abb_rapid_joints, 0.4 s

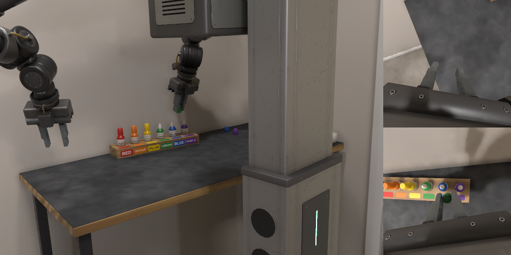R joints 78 37 -110 99 -52 -32 145, 557 -258 146, 37 1 -93, 2 -100 0, 18. L joints 53 55 -80 116 -55 -32 95, 450 274 148, 29 -23 -93, -63 -78 0, 38. Torso joints 871. Base. Camera -593 719 425, 72 -65 -23, -68 -74 -4
T_ROB_R: MoveAbsJ [77.8,36.8,-109.8,99.3,-51.8,-32.2,144.7], vmax, fine, tool0;
T_ROB_R: g_MoveTo 18.4;
T_ROB_L: MoveAbsJ [52.8,55.1,-79.5,116.0,-55.2,-31.7,95.0], vmax, fine, tool0;
T_ROB_L: g_MoveTo 37.8;
Set_torso [870.7];
Set_base [0.0,0.0,0.0];

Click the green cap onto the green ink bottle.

T_ROB_R: MoveAbsJ [77.7,29.0,-109.6,92.4,-52.1,-30.4,144.8], vmax, fine, tool0;
T_ROB_R: g_MoveTo 0.4;
T_ROB_L: MoveAbsJ [52.7,55.1,-79.5,116.0,-55.1,-31.7,94.9], vmax, fine, tool0;
